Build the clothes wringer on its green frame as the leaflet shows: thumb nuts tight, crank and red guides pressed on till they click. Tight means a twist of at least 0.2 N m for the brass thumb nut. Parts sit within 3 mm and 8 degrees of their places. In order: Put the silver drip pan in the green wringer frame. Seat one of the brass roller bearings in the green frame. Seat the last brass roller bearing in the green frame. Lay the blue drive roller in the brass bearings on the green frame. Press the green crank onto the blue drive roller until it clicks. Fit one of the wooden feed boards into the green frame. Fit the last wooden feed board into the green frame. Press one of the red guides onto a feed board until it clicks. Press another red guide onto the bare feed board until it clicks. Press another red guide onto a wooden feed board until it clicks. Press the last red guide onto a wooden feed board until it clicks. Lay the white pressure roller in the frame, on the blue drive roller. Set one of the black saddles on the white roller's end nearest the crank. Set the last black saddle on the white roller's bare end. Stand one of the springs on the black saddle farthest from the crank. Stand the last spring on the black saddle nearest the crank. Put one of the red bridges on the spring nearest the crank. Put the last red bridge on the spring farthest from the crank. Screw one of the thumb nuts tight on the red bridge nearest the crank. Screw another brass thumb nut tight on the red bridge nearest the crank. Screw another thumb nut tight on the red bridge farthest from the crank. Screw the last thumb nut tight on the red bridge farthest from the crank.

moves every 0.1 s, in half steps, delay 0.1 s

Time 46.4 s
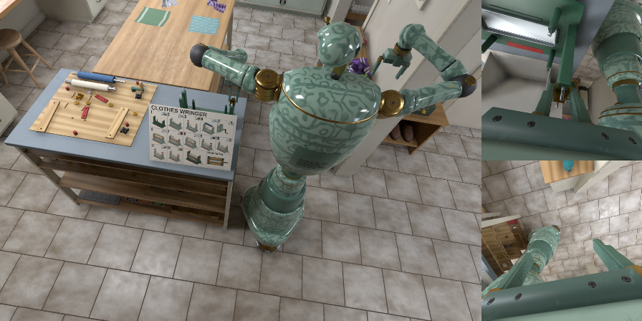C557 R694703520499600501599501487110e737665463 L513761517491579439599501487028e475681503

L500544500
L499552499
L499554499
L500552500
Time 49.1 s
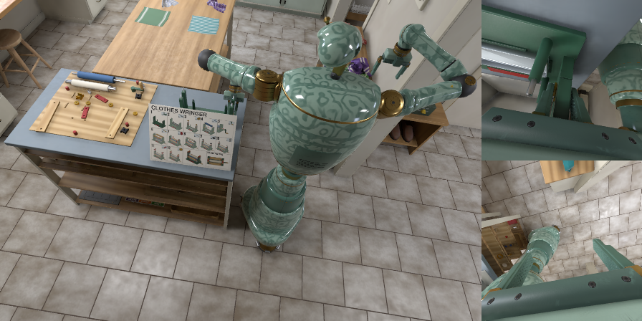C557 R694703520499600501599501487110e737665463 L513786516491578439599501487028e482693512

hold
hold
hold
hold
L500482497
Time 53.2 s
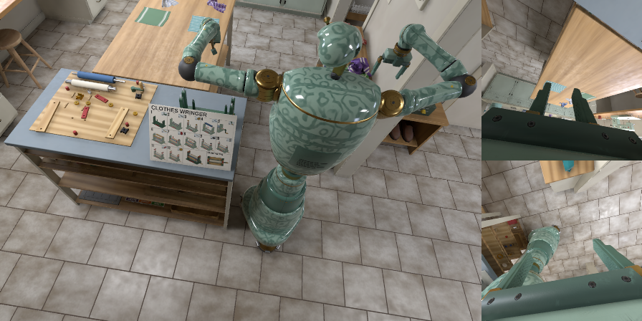C557 R694703521499600501599501487110e737665463 L477723584492579561401500487039e466681480

L501500499
B497500500
B490500500
B479500500
B469499500
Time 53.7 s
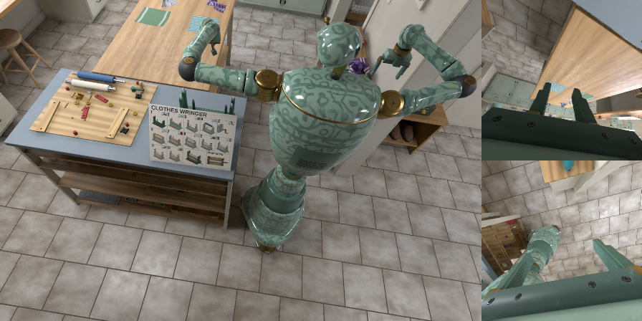C557 R693703519499600500599501487110e737665459 L477724582492579561401500487039e465681475

B459499500
B451499501
B444499501
B438499500
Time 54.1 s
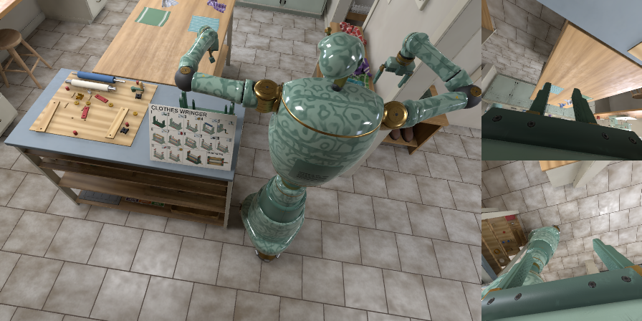C557 R691703500499600501599501487110e734665439 L474723563492579561401500487039e463681455

B433499500
B431499500
B430499500
B431498501
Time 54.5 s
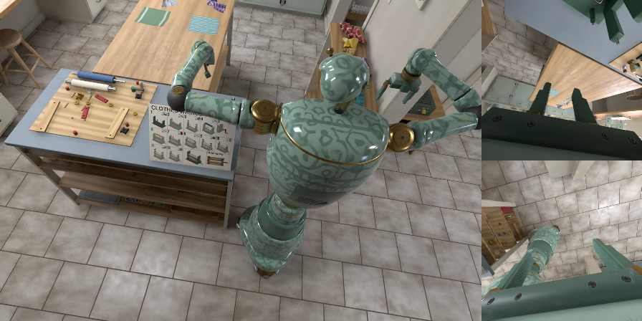C557 R688703475499600501599501487110e732665418 L471723538492579561401500487039e461681434

B435498501
B439499500
B445499500
B453499500
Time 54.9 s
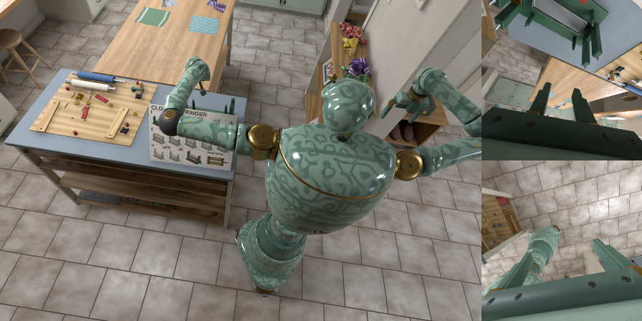C557 R685703444499600501599501487110e728665385 L468723508492579561401500487039e457681400

B461499500
B471500500
B482500501
B492500500
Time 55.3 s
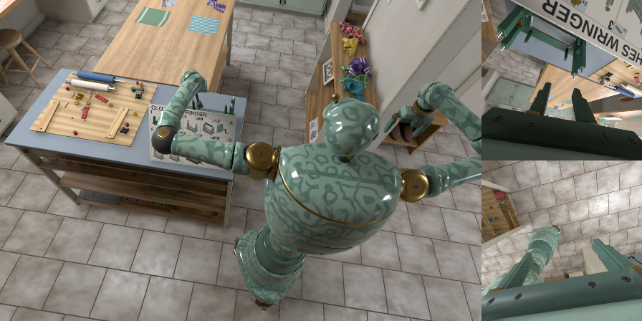C557 R683703430499600501599501487110e727665374 L466723493492579561401500486039e456681389

B498501500
B500504499
B500506499
B499509498
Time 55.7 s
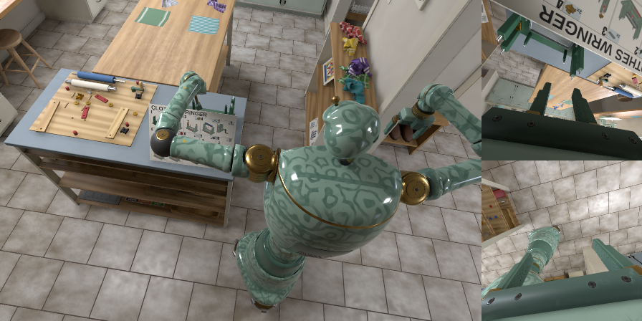C557 R682703429499600501599501487110e726665371 L466723492492579561401500487039e455681387

B498512498
B498515497
B498517497
B498520496
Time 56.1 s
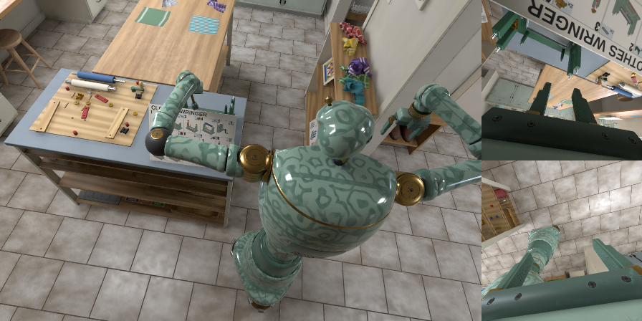C557 R678703428499600501599501487110e721665371 L461723492492579561401500487039e450681388

B497522496
B496525495
B496527495
B496530494
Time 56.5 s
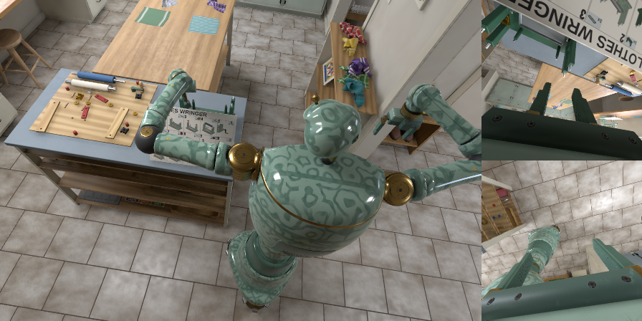C557 R669703427499600501599501486110e712665369 L454723494493579561401500488039e441681390

B495532494
B495534493
B495536493
B495538493
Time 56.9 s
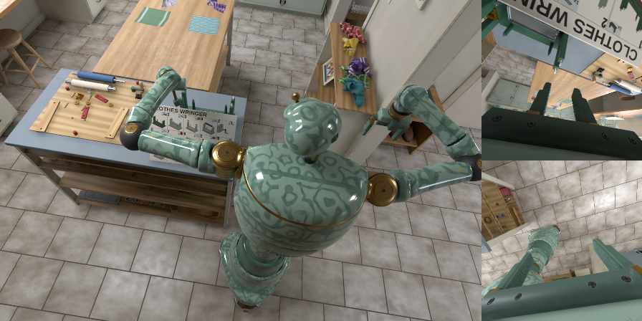C557 R657703425499600501599501484110e699665367 L443723497494579561400500490039e428681392

B494540493
B494542492
B494544491
B494545491
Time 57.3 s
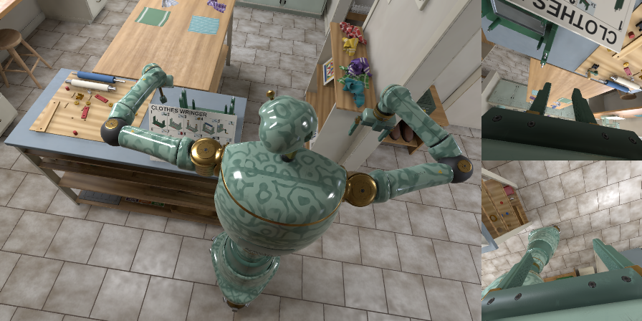C557 R642703424499600501598501482110e682665364 L429723500495579561400500492039e412681396

B493546491
B493547491
B493549491
B493550491
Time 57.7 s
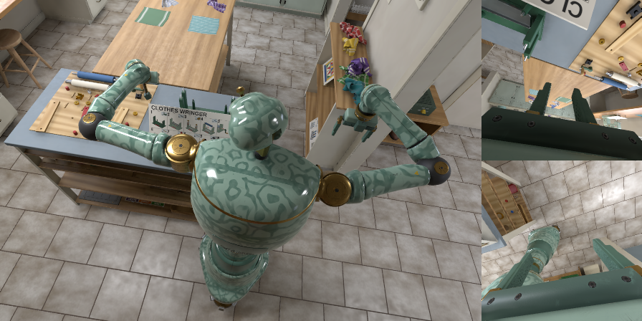C557 R621703422499600501598501479110e657665361 L411723504497579561400500495039e388681402

B493551490
B493551490
B493552490
B493553490
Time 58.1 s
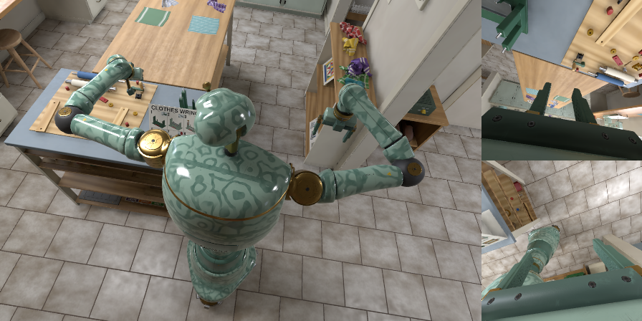C557 R601703421500600501597501476110e635665359 L393723510499579561400500498039e368681408

B493553490
B492553490
B492553490
B493553490
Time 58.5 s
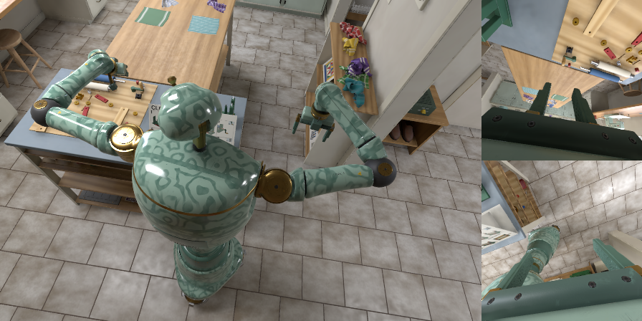C557 R583703421500600501596501473110e618665358 L377723515501579561400500501039e352681413

B493552490
B493552490
B493552490
B493552490
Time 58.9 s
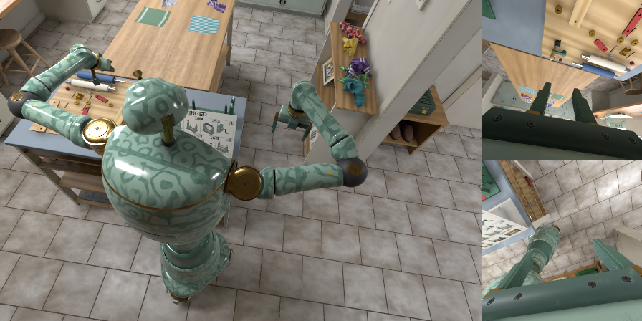C557 R562703421500600501596501470110e596665357 L360723521503579561400500504039e331681420

B493550490
B493549491
B493548491
B493547491
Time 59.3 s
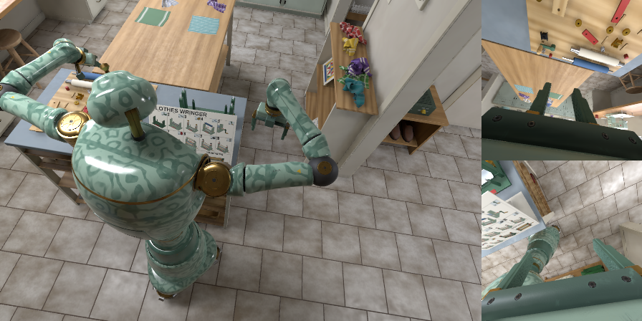C557 R540703422500600501595501467110e569665357 L341723528504579561400500507039e307681429

B493546491
B494544492
B494543492
B494541492
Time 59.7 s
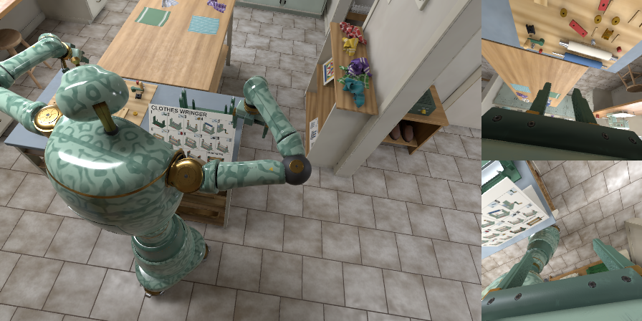C557 R524703423500600501594501465110e554665357 L327723534506579561400500509039e294681434

B494539492
B495537493
B495535494
B495533494
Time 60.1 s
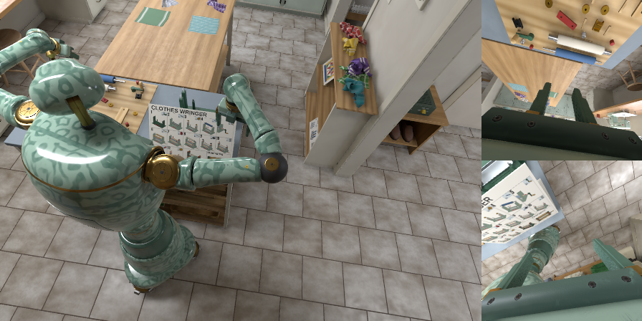C557 R509703424500600501593501463110e537665358 L315723539507579561401500512039e278681441

B496531494
B496528494
B496526495
B497524496
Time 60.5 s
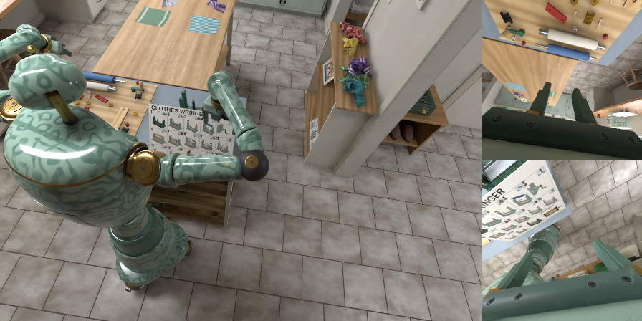C557 R496703426500600501592501461110e521665359 L304723545509579561401500514039e264681447

B497521496
B497518496
B498516497
B498514498
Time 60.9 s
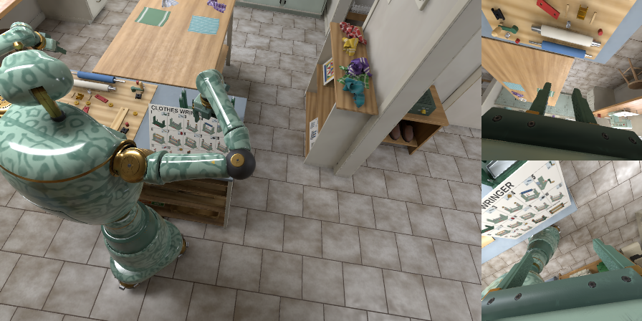C557 R488703427500600501592501460110e515665360 L298723548509579561401500515039e259681450

B498511498
B499508498
B500505499
hold
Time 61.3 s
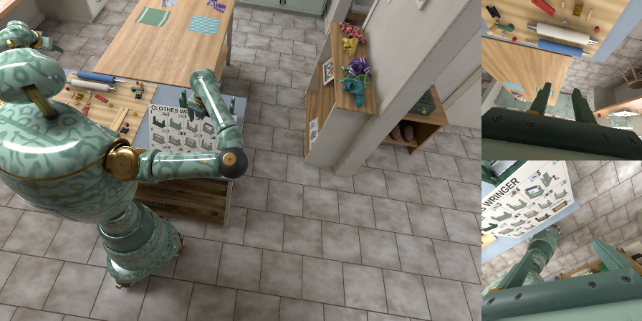C557 R484703428500600501592501460110e510665360 L294723550510579561401500515039e254681452

hold
hold
hold
hold
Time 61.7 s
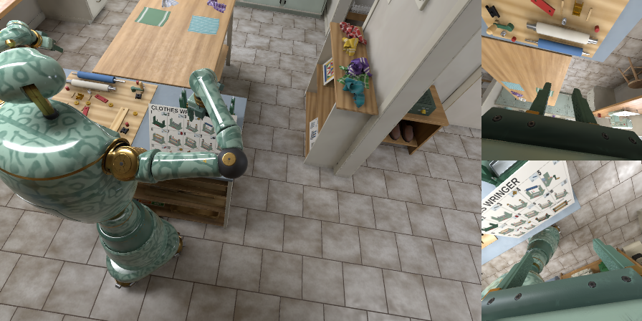C557 R484703428500600501592501460110e509665360 L294723550509579561401500515039e254681452

hold
hold
L499526497
L496554495
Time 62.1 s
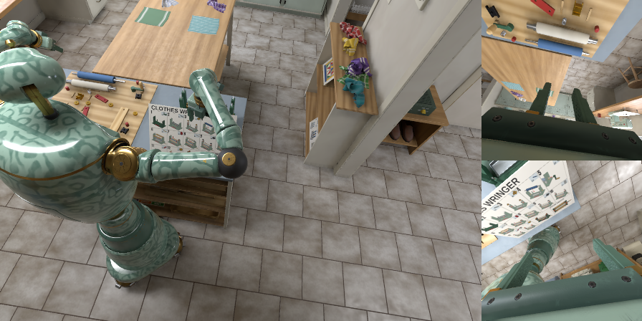C557 R484703428500600501592501460110e509665360 L294724550510579561401500515039e254681452

L495582492
L495598492
L496606491
L494606490
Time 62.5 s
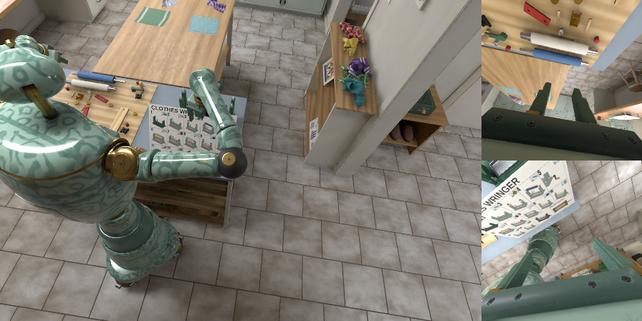C557 R484703428500600501592501460110e509665360 L293742549509579561401500515039e254682452

L494606490500498500500
L493606491
L495606492
L496606491
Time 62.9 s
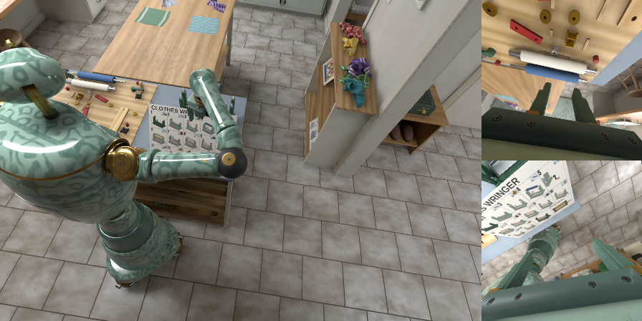C557 R484703428500600501592501460110e509665360 L291765547508579561401500514039e256685457

L496592491
L495572492
L496550495
L498532496
